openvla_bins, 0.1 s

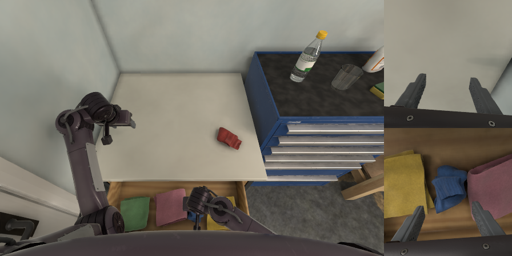R 22 324 741, 0 47 88, -100 -1 0, 71. L -271 -11 717, 0 24 97, -100 0 0, 66. Base. Head 0 54. Camera 1519, 0 -58 -81

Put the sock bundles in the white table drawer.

129 121 119 131 128 128 165 128 128 128 128 128 128 152 128 128 128 128 128
